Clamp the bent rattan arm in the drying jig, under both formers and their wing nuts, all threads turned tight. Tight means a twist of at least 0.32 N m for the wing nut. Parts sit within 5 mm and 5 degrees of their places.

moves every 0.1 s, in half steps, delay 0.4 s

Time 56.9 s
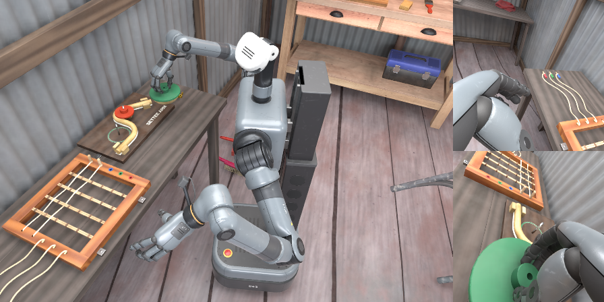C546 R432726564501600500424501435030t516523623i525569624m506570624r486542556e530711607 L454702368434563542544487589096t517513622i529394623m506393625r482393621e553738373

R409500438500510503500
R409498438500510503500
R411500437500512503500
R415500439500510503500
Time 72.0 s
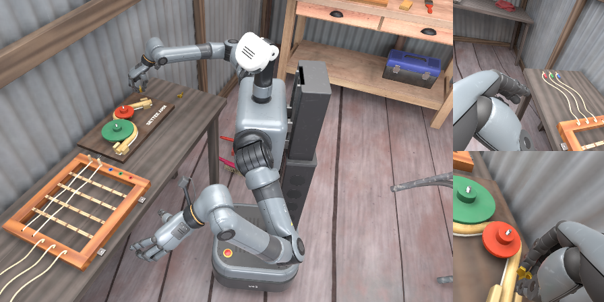C546 R402737578500600500402500483009t517533624i524557624m506560625r486543557e512702606 L454702368434563542544487589096t517513622i529394623m506393625r482393621e553738373

R472500473501538502500
R472500473503538500500
R474500475502536499500
R472498473500536500500e453504467
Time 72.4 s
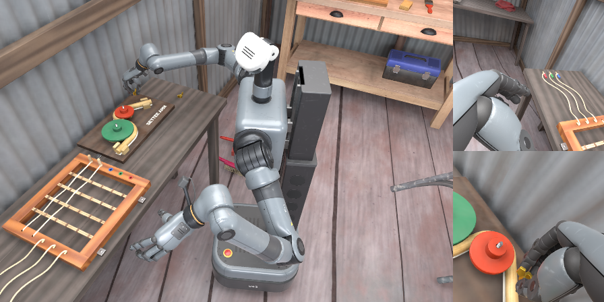C546 R396737573500600500401500511009t517533624i524557624m506560625r486543557e504706602 L454702368434563542544487589096t517513622i529394623m506393625r482393621e553738373

R472500473500538500500
R475500474500536500500
R480500480500530500500
R485500486501522502500
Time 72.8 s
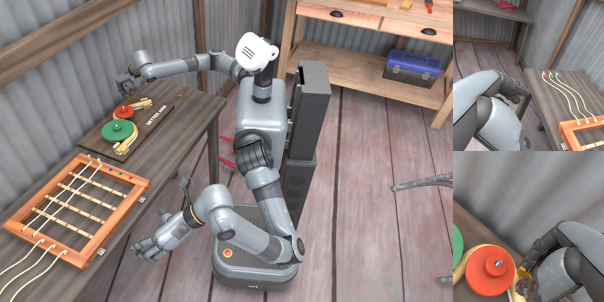C546 R390737567500600500408500538009t517533624i524557624m506560625r486543557e494709596 L454702368434563542544487589096t517513622i529394623m506393625r482393621e553738373

R492500493
hold
hold
hold
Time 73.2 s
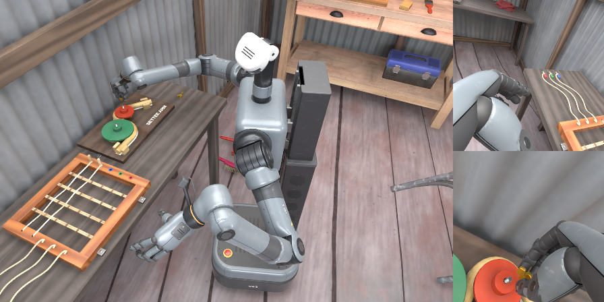C546 R385737562500600499421501561009t517533624i524557624m506560624r486543557e484710588 L454702368434563542544487589096t517513622i529394623m506393625r482393621e553738373

hold
hold
hold
Rt500510497i500498500
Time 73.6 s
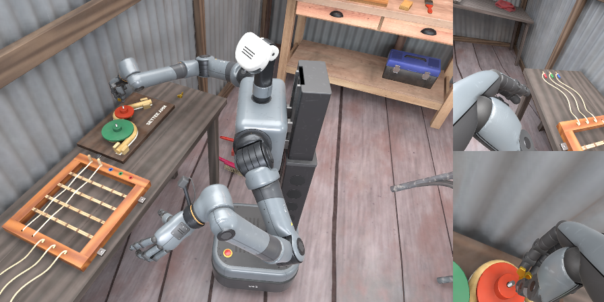C546 R384737561500600500424500564009t517533624i524557624m506560624r486543557e482710586 L454702368434563542544487589096t517513622i529394623m506393625r482393621e553738373

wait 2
R498510501
R497520500
R494528499
R493528498
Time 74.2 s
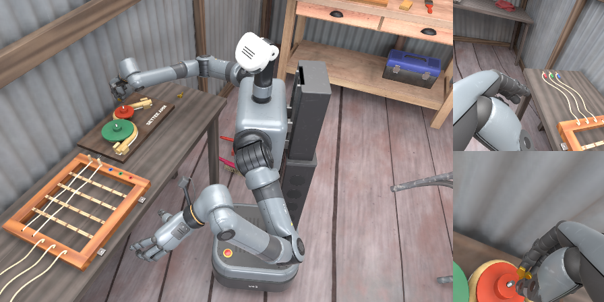C546 R384737561500600500423500564009t517533624i524557624m506560625r486543557e482710586 L454702368434563542544487589096t517513622i529394623m506393625r482393621e553738373

R496522498
R500516500
R503512500
R502510499
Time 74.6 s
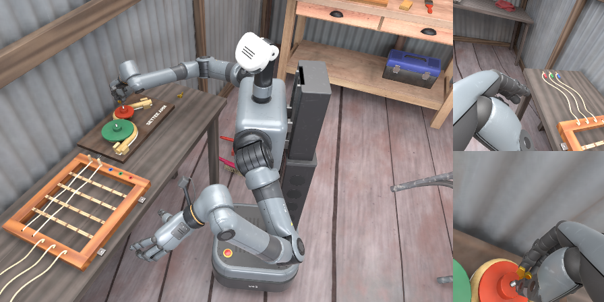C546 R383740561500600500424500564009t517533624i524557625m506560625r486543557e482712586 L454702368434563542544487589096t517513622i529394623m506393625r482393621e553738373

hold
hold
hold
R501502502
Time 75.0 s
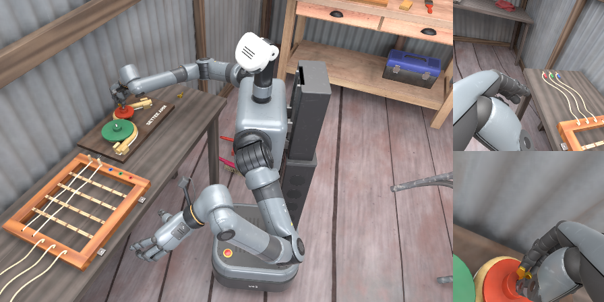C546 R382744561500600500423500564009t517533624i524557624m506560625r486543557e482713586 L454702368434563542544487589096t517513622i529394623m506393625r482393621e553738373

R501504502
R500506500
R500506500
hold
hold
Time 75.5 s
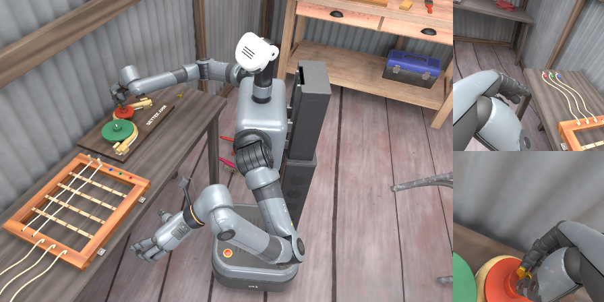C546 R382745561500600500423500564009t517533624i524557624m506560625r486543557e483714586 L454702368434563542544487589096t517513622i529394623m506393625r482393621e553738373

R504502502t499508498i500499499m500495498
R507502502t500503499i500500499m500498499
R504502499t500499500i500501500m500501500
R500502497t500498500
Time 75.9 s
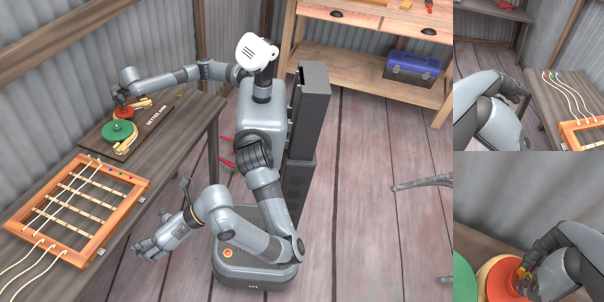C546 R383746561500600500423500564009t517533624i524557624m506560624r486543557e483714586 L454702368434563542544487589096t517513622i529394623m506393625r482393621e553738373

R487502492t500497500i500501500m500501500
R471502492t500497500i500502500m500502500
R457498502500496500500t500495500i501507500m500506500r500499501
R453496517500490500500t500490500i501512501m500511500r500499505
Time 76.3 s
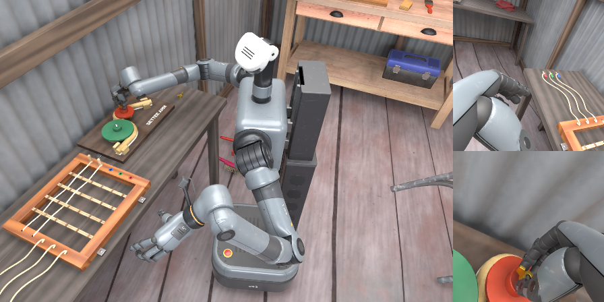C546 R383746561500600500423500564011t517533624i525559624m506562625r486543557e483714586 L454702368434563542544487589096t517513622i529394623m506393625r482393621e553738373

R462496529500486500500t500490499i501512500r500497507
R475500534500486500500t500492499r500498507e498486504
R491500534500488500500r500499505e509488516
R505500536501488502500r500500503
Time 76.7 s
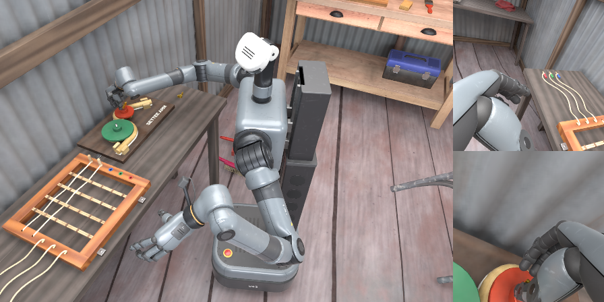C546 R376746561500600500422500563021t517526624i525563624m506565625r486542557e479714582 L454702368434563542544487589096t517513622i529394623m506393625r482393621e553738373

R516500538500488500500t499501500m500506500r500500502
R527502532499488498500t498501500
R534502519497488500500t496500500m500508500 L498498507
R539502499497486500500m500506500
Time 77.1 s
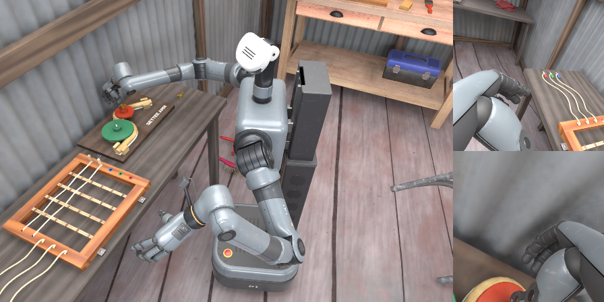C546 R372746566500600500416500554037t518517623i526573624m506568624r487540565e478711582 L455702368434563542544487589096t517513622i529394623m506393625r482393621e553738373

R532500476500486500500m500501500
R520500460500486500500m500498500 L502500496
R505500456499486498500t500499501
R491500457499486498500 L502500499
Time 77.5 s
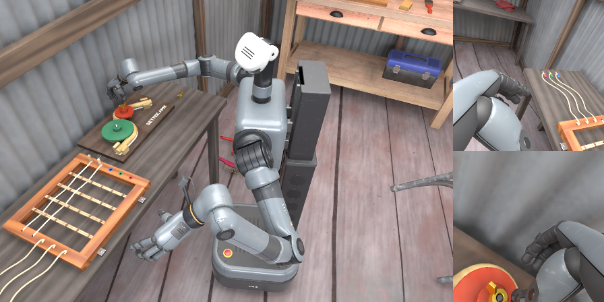C546 R378746571500600500411500546037t517520623i526573624m506575624r487540566e485711589 L454702369434563542544487589096t517513622i529394623m506393625r482393621e553738373

R477500462500488500500t501499501 L502500499
R468500471500488500500
R463500488500486500500t503501500
R461500504500486500500t503503500
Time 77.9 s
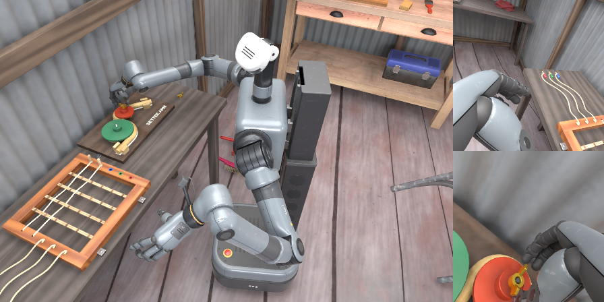C546 R381746563500600500407500537037t515520623i526573624m506574624r487540566e488712591 L454702368434563542544487589096t517513622i529394623m506393625r482393621e553738373

R467500520500488500500
R477500530498488501500t502505499 L500500503
R493500538500488503500
R502502546500490500500m500505501e516488521 L497500502
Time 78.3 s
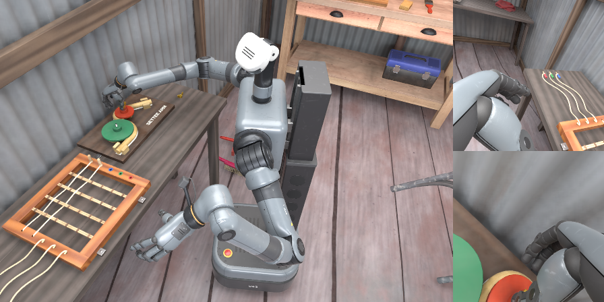C546 R374746559501600500404501527040t516516624i526573624m506573624r487540566e482712586 L455702368434563542544487589096t517513622i529394623m506393625r482393621e553738373

R512504543499490498500t499502500m500508501
R524504539499490498500t497500500m500510501 L493498508
R534502525499490498500m500510501
R538502504499490498500t496498500m500507501
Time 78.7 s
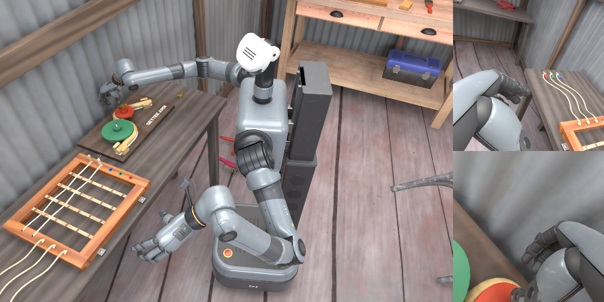C546 R371746562499600500401499517032t519521623i526573624m506567623r487540566e481711585 L455702367434563542544487589096t517513622i529394623m506393625r482393621e553738373

R533500478499488498500t497497500m500500501
R523500460499486498500t498496501m500497500 L504500495
R508500457500486500500t499496501m500496499
R494500455500486500500t501496501 L502500499
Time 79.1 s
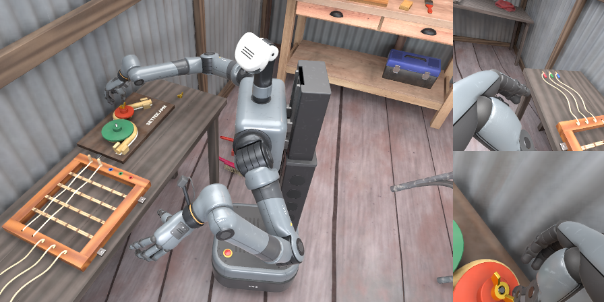C546 R377746568499600500400499508034t517524623i526573624m506576625r487540566e487710591 L454702369434563542544487589096t517513622i529394623m506393625r482393621e553738373

R480500463500486500500 L502500499
R470500470499488498500t503499500m500499500
R464500485500488500500t503501500
R461500501500488500500t503503499
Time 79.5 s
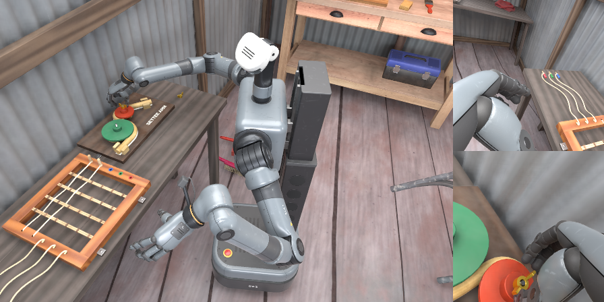C546 R381746562500600500400500500036t514521624i526573624m506575625r487540566e490710593 L454702368434563542544487589096t517513622i529394623m506393625r482393621e553738373

R469500518500488500500t502505499
R478500531498486501500t501505499 L498500504
R493500538498486501500t500504500
R508500537500488500500t499503500
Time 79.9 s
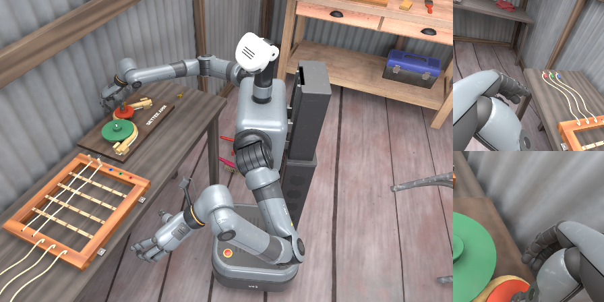C546 R374746555500600500401500488041t516515624i526573624m506573624r487540566e484711588 L455702368434563542544487589096t517513622i529394623m506393625r482393621e553738373

R521500532501488502500
R530502523500488500500t498500500
R536502508500486500500
R540502493500486500500t498497500e529494526
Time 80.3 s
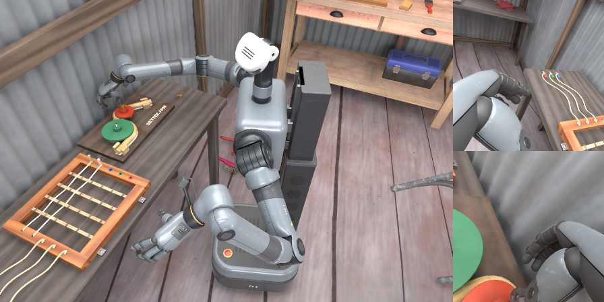C546 R371746561500600499402500478035t519521623i526573624m506572624r487540566e481709586 L454702368434563542544487589096t517513622i529394623m506393625r482393621e553738373

R536500478500488500500
R526500468499488498500t499496501 L502500499
R510500460499486498500t500496501
R496500458500486500500t501497501
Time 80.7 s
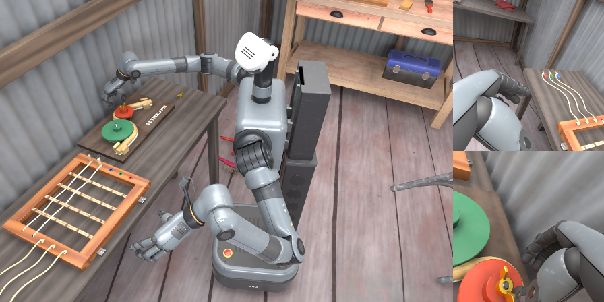C546 R377747564500600500405500469033t517524623i526573624m506573624r487540566e486709591 L454702368434563542544487589096t517513622i529394623m506393625r482393621e553738373

R481500462500488500500t502499500
R472498469500488500500t503501500
R465500484500486500500t503503499
R463500500500486500500t502505499
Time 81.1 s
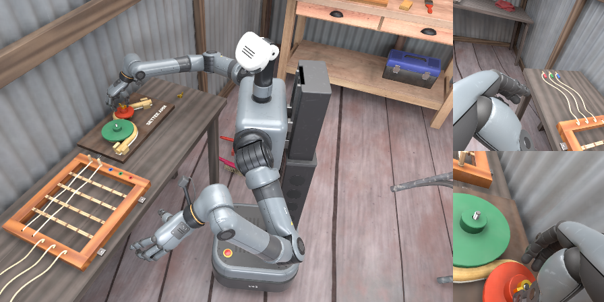C546 R381747558500600500408500460038t514518624i526573624m506573624r487540566e489709593 L454702368434563542544487589096t517513622i529394623m506393625r482393621e553738374

R469500518500488500500
R480500530500488500500t500504500
R494500535498486501500t499503500
R504500535498488501500t498502500
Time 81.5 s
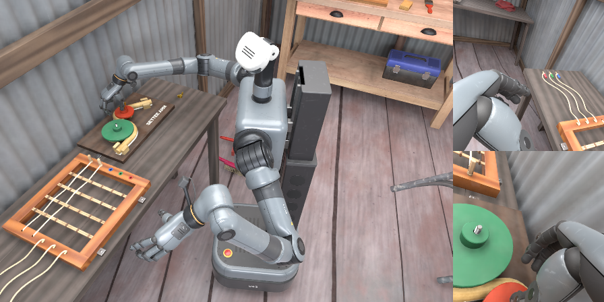C546 R375747553500600500413500451040t518516624i526573624m506573624r487540566e482709587 L454702368434563542544487589096t517513622i529394623m506393625r482393621e553738374

R505500524500492500500
hold
R501500502t498498500
hold
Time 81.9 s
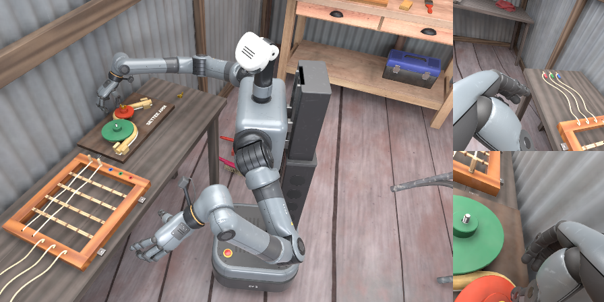C546 R371747558500600500418500443034t519522623i526573624m506573624r487540566e478708583 L454702368434563542544487589096t517513622i529394623m506393625r482393621e553738374

R504500502t499497500
R514500509500496500500t499496501
R528500514500490500500
R538500507500486500500t500496501
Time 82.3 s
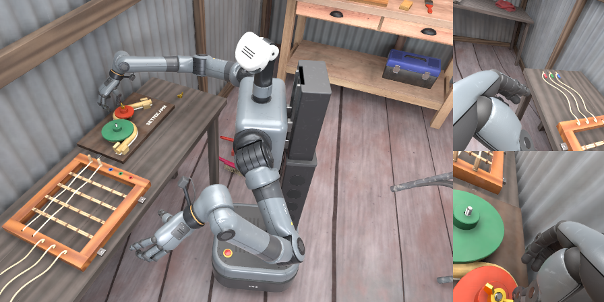C546 R372747560500600500419500441033t517523623i526573624m506573624r487540566e478707584 L454702368434563542544487589096t517513622i529394623m506393625r482393621e553738374

R541500495500486500500
R534500479500488500500t501497500
R526500468500488500500
R513500460499486498500
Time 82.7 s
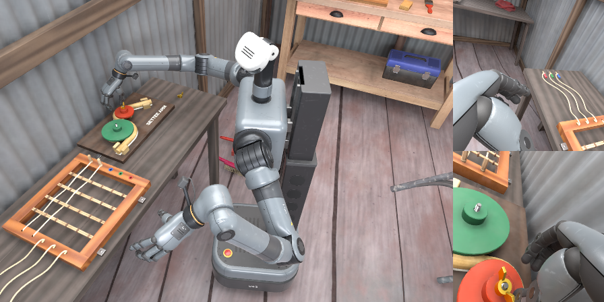C546 R376747562500600500422500437035t516521624i526573624m506573624r487540566e481708586 L454702368434563542544487589096t517513622i529394623m506393625r482393621e553738374

R500500460499486498500t502500500
R486500461499486498500t504503500
R474498462498488501500t506507500
R464498475498488501500t506512500 L502502496
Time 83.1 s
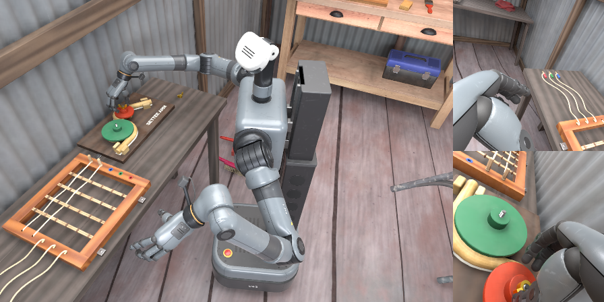C546 R383747558500600501429500430040t514517624i526573624m506573624r487540566e485709590 L454702368434563542544487589096t517513622i529394623m506393625r482393621e553738374

R460500490500486500500t505519499
R460500503498486501500t501525499 L498502497
R464500515500486503500t498531498
R474500525500484503500t492535497
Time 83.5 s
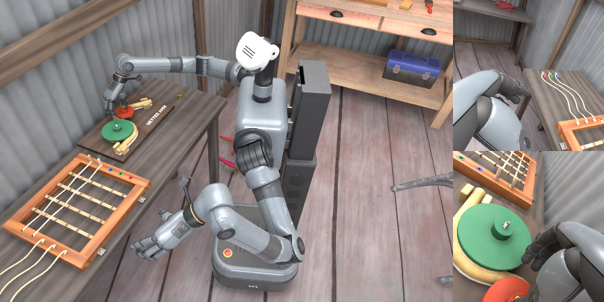C546 R380747552500600500436501423053t517504624i526573624m506573624r487540566e481709585 L454702369434563542544487589096t517513622i529394623m506393625r482393621e553738374

R487500532498484504500t486537496
R500502533498484504500t481536495
R516512525498484501500t484532494 L490502503
R528514511498484501500t486526494e523506530 L490502503
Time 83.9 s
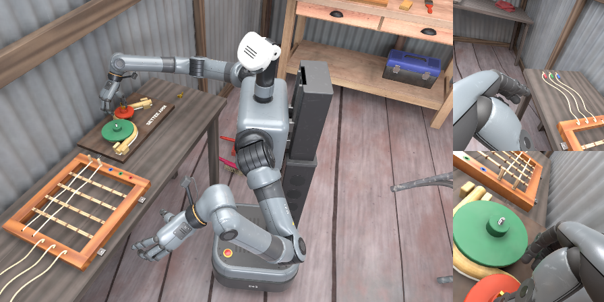C546 R376747554502600501443501418054t536502623i526573624m506573624r487540566e474707578 L456702368434562542544487589096t517513622i529394623m506393625r482393621e553738374

R532512496500486503500t488519495
R527510480498490501500t489513496
R521508474t494508498
R510506493t498506499
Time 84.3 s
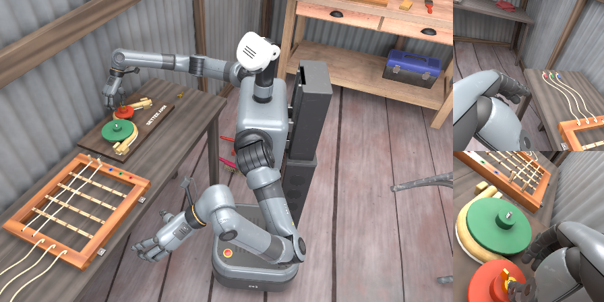C546 R379746560501600500452501412029t524528622i526573624m506573624r487540566e474705579 L455702368434563542544487589096t517513622i529394623m506393625r482393621e553738374

R498504514t505505500
R495502516t507502501
Rt506496502
R501502504t505492502
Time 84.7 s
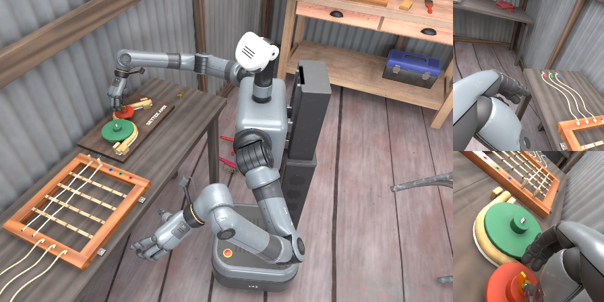C546 R385746558500600501457501410025t505532620i526573624m506573624r487540566e480707585 L454702369434563542544487589096t517513622i529394623m506393625r482393621e553738373

R502504503t503489502
Rt504488502 L498500501
R495496496t503491501
R490492490t502494501 L500500500
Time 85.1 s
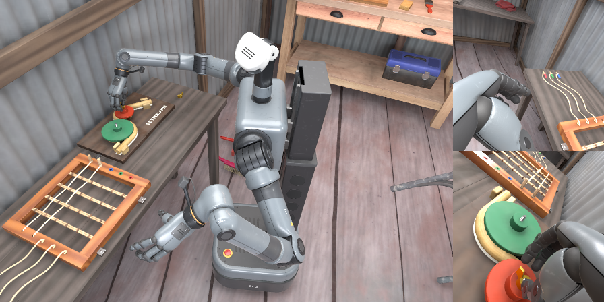C546 R384746560500600500457500410021t512535621i526573624m506573624r487540566e479707585 L454702368434563542544487589096t517513622i529394623m506393625r482393621e553738373

R488492484
R488490484 L502500499
R490480490 L502500499
R495472494
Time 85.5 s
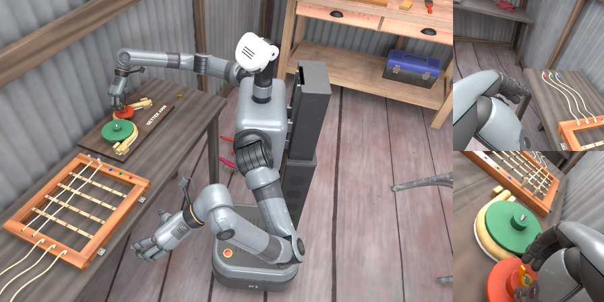C546 R384746561500600500457500410033t516524623i526573624m506573624r487540566e479707585 L454702368434563542544487589096t517513622i529394623m506393625r482393621e553738373

R498474497
R499478498
R500488500
hold
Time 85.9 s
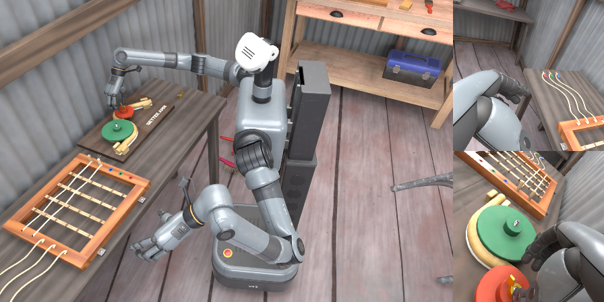C546 R382743558500600500457500410036t517521623i526573624m506573624r487540566e477705583 L454702368434563542544487589096t517513622i529394623m506393625r482393621e553738373

hold
hold
R501500502500508500500
R501500502500516500500
